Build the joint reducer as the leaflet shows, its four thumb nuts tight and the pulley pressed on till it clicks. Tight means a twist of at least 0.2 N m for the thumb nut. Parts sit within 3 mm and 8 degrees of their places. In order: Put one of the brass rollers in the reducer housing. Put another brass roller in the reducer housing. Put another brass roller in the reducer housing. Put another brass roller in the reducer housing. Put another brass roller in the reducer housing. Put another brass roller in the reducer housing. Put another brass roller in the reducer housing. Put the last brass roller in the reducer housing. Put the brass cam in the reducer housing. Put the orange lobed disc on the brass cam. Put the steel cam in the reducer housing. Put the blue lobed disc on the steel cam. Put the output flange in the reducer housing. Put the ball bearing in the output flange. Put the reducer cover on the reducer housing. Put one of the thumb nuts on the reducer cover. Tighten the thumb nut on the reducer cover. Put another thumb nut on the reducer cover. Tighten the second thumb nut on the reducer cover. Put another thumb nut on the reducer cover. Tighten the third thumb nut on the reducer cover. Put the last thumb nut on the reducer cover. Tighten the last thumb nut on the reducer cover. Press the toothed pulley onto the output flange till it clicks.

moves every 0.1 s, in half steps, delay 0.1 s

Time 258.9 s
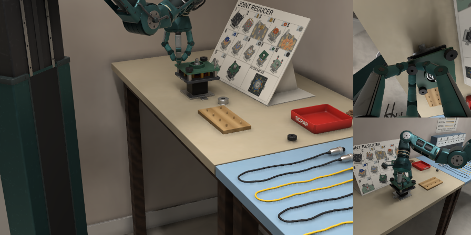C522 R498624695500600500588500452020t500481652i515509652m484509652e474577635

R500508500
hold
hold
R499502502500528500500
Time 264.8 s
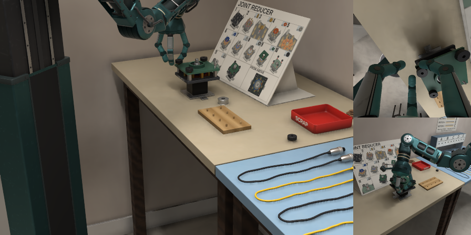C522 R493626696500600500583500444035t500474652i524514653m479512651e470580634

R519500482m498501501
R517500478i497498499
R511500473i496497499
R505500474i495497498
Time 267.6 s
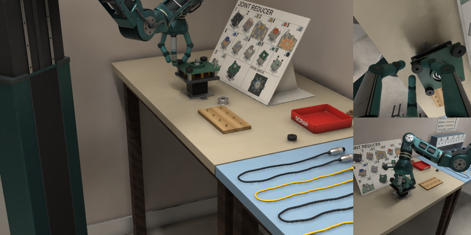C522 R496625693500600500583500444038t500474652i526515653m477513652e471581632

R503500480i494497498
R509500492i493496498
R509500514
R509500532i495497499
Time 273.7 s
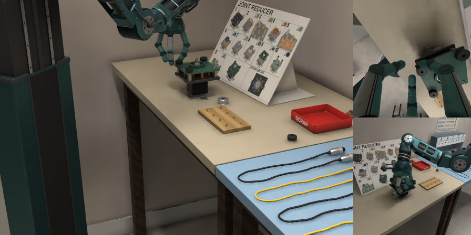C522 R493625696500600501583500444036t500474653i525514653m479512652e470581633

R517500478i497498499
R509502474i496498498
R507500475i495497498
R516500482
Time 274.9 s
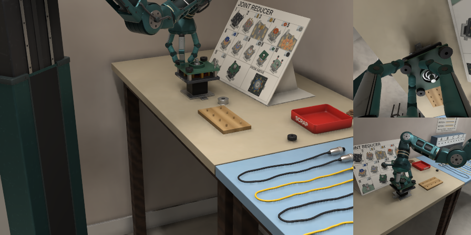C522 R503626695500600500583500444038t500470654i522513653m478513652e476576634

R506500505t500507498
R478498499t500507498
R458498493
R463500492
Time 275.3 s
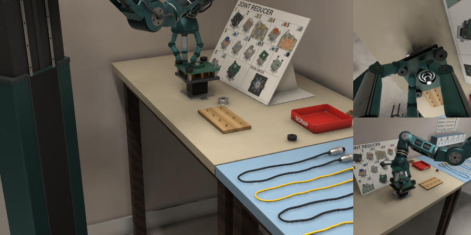C522 R503626696500600500583500444035t500474652i522513653m478513652e476576635

R482500494
Rt500499501
Rt500497501
Rt500497501
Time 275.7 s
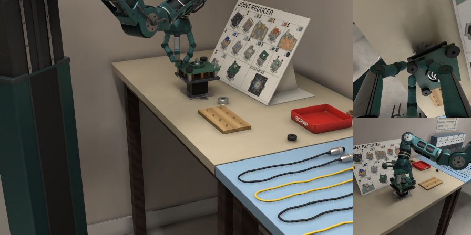C522 R498626694500600500583500444033t500477651i522513653m478513652e473579633

R500500503
R510500510
R529498525t500499500
R531498529
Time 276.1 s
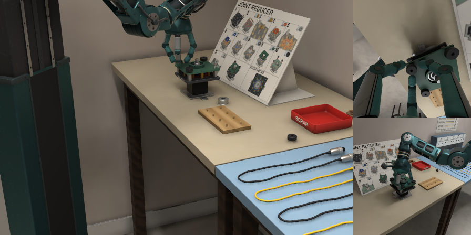C522 R499626695500600500583500444035t500474652i522513653m478513652e474578634

R513500520
R491502506
R482500491
R472498487
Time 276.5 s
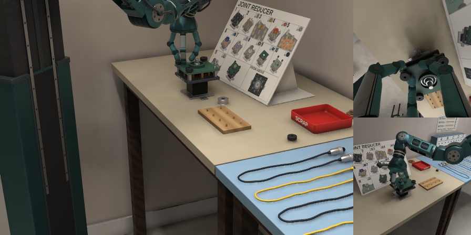C522 R503626700500600500583500444037t500474652i522513653m476514653e477573638

R466500492m502499499
R468500506
R474500518m504498498
R476500509m505497498
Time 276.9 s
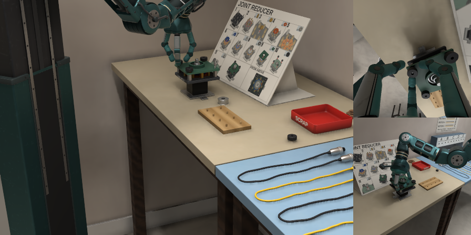C522 R498626698500600500583500444038t500474652i522513653m474515653e473577636

R474500485m507496498
R483500472m506496498
R503500477m501499500
R515500484m499501501
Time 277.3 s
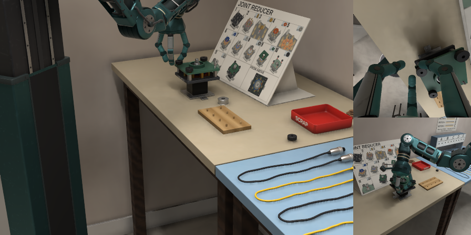C522 R493626696500600500583500444035t500474652i523513653m479512652e470580633

R520500480i498499499m498501501
R515500476
R506500472i496498498
R503500477
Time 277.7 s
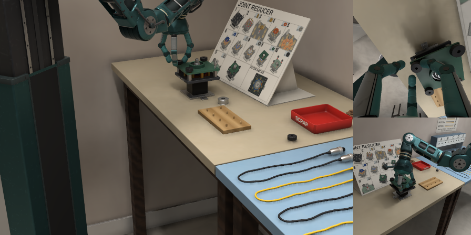C522 R496625694500600500583500444037t500474652i525515654m478513652e471581632

R505502484i495497498
R508500503i495497498
R509500527
R509500532
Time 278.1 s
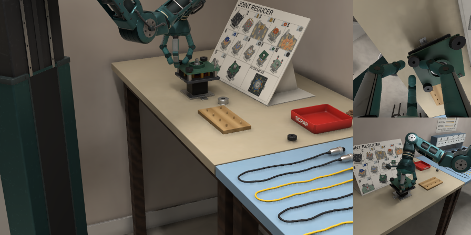C522 R497626690500600500583500444035t500474652i522513652m478513652e472581630

R504500518i500500501
Ri502501501
hold
R500498497
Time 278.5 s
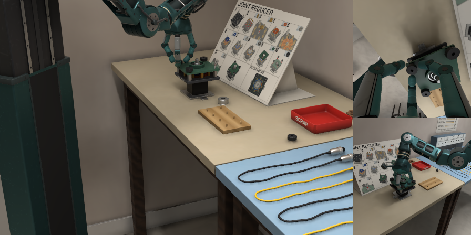C522 R499626695500600500583500444034t500474652i521512652m478513652e473579634

hold
R500500500500494500500
R502502501500464500500
R502502501500440500500
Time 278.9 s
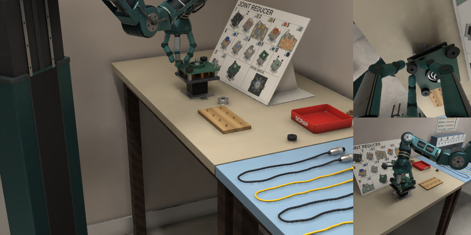C522 R498626694500600500584500446036t500474652i523513652m478513652e473578634

R500500500500456500500
R498500499500484500500
hold
hold
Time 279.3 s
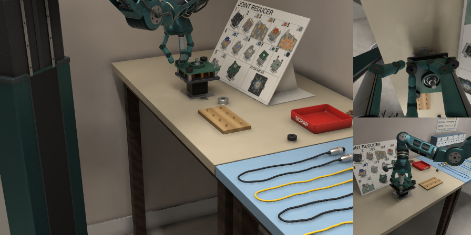C522 R499626695500600500596500472036t500474652i523513652m478513652e476574637

hold
Rt500502500i498499500m502499500
Rt500504500i496498500m504498500
Rt500504500
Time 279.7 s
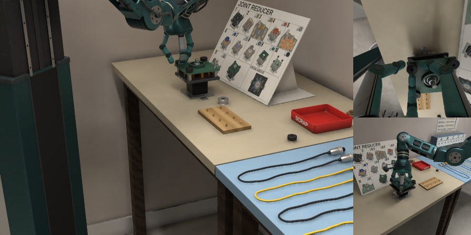C522 R499626695500600500596500473034t500475652i522513652m479512652e476574637

Rt500504500i496498500m504498500
Rt500504500i496498500m504498500
Rt500504500i496498500m504498500
Rt500499500i496498500m504498500
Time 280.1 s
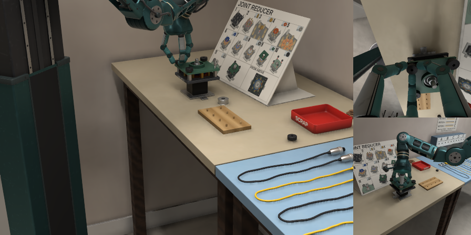C522 R499626695500600500596500472024t500479652i517510652m483510652e476574637

Rt500501499i499499499m501499499
Rt500510495i488493493m512493493
Rt500520490i478487485m522487485
R500498500500506500500t500525487i471483479m529483479
R500498500500536500500i472484480m528484480
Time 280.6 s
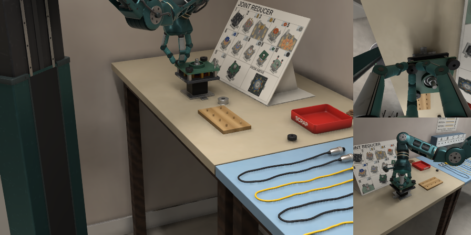C522 R499626695500600500596500472019t500482651i515509651m485509651e476574637

R501498498500568500500t500522488
R501498498500584500500i473484481
R501498498500588500500
R501498498501588498500
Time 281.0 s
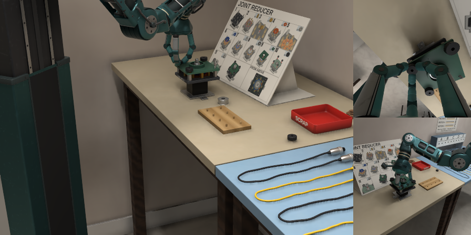C522 R499626695500600499576500435018t500482651i515509651m485509651e472580632

R501498498501586498500
R501498498501586498500
R501498498501588498500
R500498500500588500500
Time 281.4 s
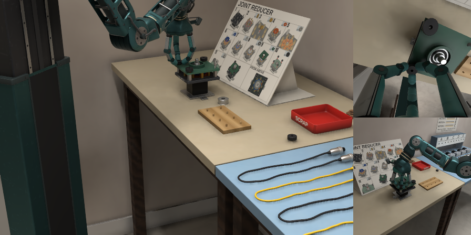C522 R499626695500600500511500401018t500482651i515508651m485509651e465587626

R500498500500580500500
R500498500501550498500
hold
hold
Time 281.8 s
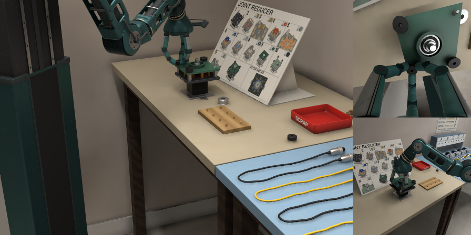C522 R499626695500600501465500406018t500482651i515508651m485509651e460589624

hold
Rt500511495i486492492m516491491
R500496500500502500500t500499500i499500500m501500500
Ri501500500m499500500
Rt500499500i501501500m499500500
Rt500499499i501501499m499500499
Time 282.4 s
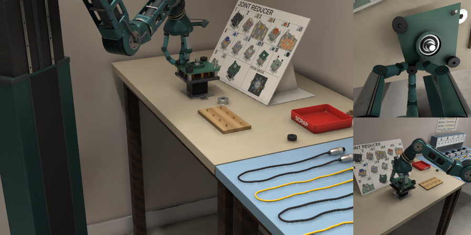C522 R499626695500600500465500406022t500480652i516509652m483510652e460589624

Rt500498499i502501499m499501499
Rt500496500i503502500m498501499
Rt500498500i502501500
Rt500498501i502501501m497502501
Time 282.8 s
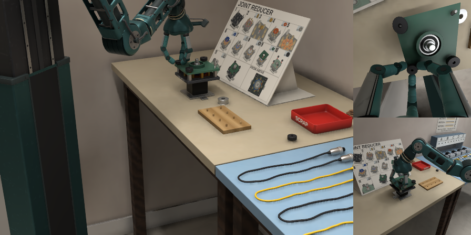C522 R499626695500600501464501407028t500477651i519511651m481511651e460589624

Rt500498501i502501501
Ri503501501
hold
Rt500499500
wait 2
R500502500498456499500
R500502500498410499500
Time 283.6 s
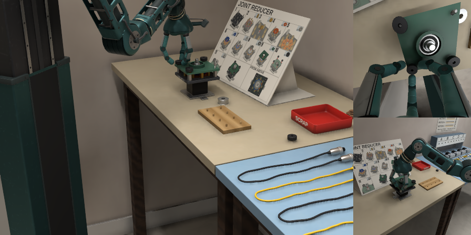C522 R499626695500600500464500407033t500475652i522512652m479512652e460589624

R501500498500394500500
R503498500500394503500
R502498501500394503500
R500498503502402501500
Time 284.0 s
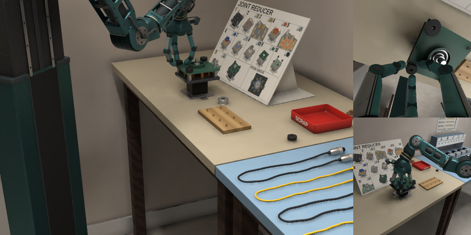C522 R499626694501600499536499407034t500475652i522513652m478512652e467585627

R499500502502440501500
R500500500499480502500
hold
R501498498500500500500
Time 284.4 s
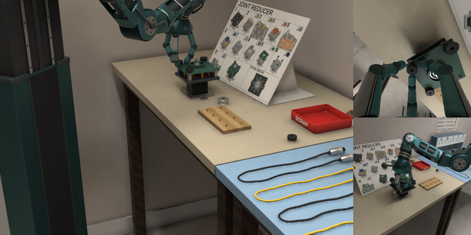C522 R499626695500600500575500434034t500475652i522513652m478512652e472580632

hold
R500500500t500502500i498499500m502499500
Rt500504500i496498500m504498500
Rm504497500
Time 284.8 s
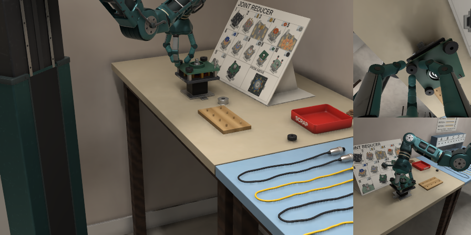C522 R499626695500600500575500434033t500475652i522512652m479512652e472580632

Rt500504500i496498500m504497500
Rt500504500i496498500m504497500
Rt500504501i496498500m501500500
Rt500499500i496497500
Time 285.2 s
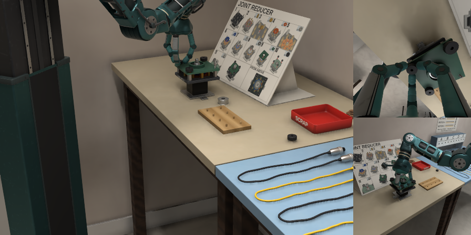C522 R499626695500600500575500434023t500480652i517510653m483510653e472580632

Rt500504498i493496497m508495496
Rt500513493i483490490m520489489
Rt500518491i479488486m524486486
R500500500500508500500m522487487
R500498500500544500500t500518491i479488486m522487486
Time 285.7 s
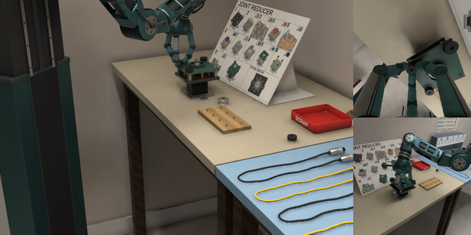C522 R499626694500600500574500433019t500481652i514508652m485509652e472580632

R499498502500584500500t500520489i477487484m525485483
R500498500501604498500t500522488i474485482m528484481
R500498500501606498500t500523487i473484480m529483479
R500498500500608500500
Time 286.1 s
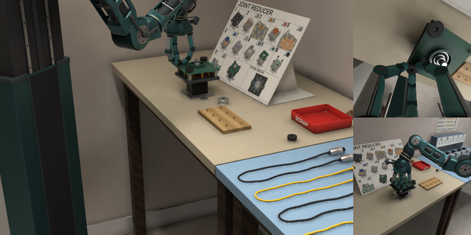C522 R498626695500600500522500402018t500482651i515509652m485509652e466586627

R501498498500600500500i472483479m528483480
R501498498501562498500
R497498500501524498500
Rt500520489i474485481m531482478
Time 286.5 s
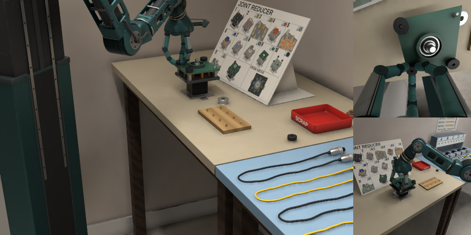C522 R499626695500600500467500406018t500484651i513508651m483510653e460589624

hold
Rt500515492i479488487m524486485
Rt500505498i493496496m509495496
Rt500499500i501500500m500500501
Rt500499500m499500500
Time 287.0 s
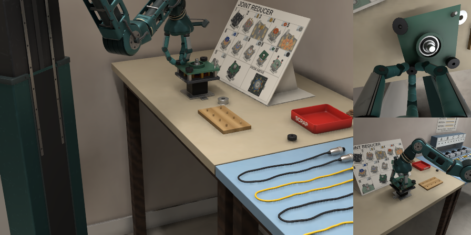C522 R499626695500600501465501406019t500483651i514508652m483510653e460589624

R494500501t500498500i501501500m499500500
R497500500t500498499i501500499m499501499
R498502499t500495500i504502499m495503499
Rt500495501i505503499m496502499
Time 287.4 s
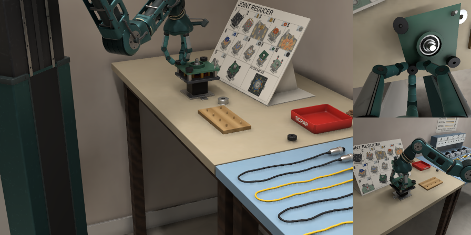C522 R499626695500600501465501406024t500481651i517510653m481511653e460589624

Ri505503500
Rt500498501i503502501
Rt500498501
hold
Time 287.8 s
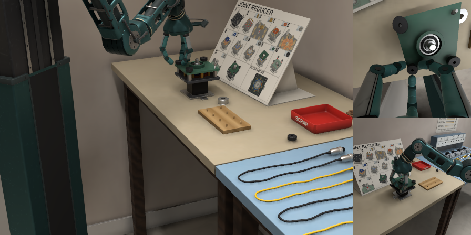C522 R499626695500600500465500406034t500476652i522513652m477513652e460589624

hold
R500498500500490500500
R500496500500482500500
R501488498500486500500
R500480497
